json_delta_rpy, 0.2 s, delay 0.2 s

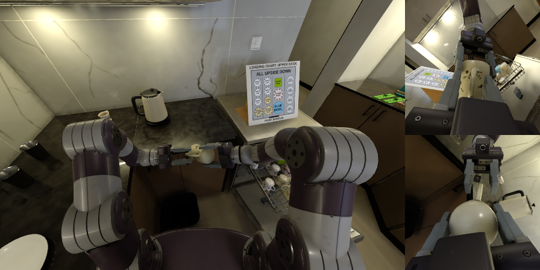R 391 -9 999, 25 90 -36, 45 22 87, 73. L 383 58 1014, 6 -100 1, -57 -4 -82, 40. Base. Head 0 43. Camera 25 0 1465, 73 0 -68, 0 -100 0

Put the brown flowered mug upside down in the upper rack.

{"right": {"position": {"x": 1.4, "y": -27.2, "z": 0.8}, "rotation": {"roll": -0.9, "pitch": 1.5, "yaw": -1.3}, "grip": 0.67}, "left": {"position": {"x": 5.7, "y": 35.9, "z": 0.3}, "rotation": {"roll": -0.2, "pitch": 0.8, "yaw": 1.6}}}
